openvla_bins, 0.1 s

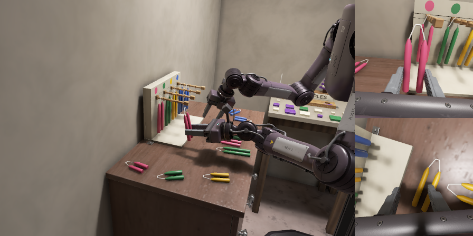R 151 -6 1131, -35 73 58, 93 29 20, 53. L 49 43 946, -92 -1 39, 37 -36 86, 39. Base. Camera 501, 3 -92 -40

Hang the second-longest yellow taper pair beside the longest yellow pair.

131 130 129 112 153 125 124 131 120 133 132 124 139 1 128 128 128
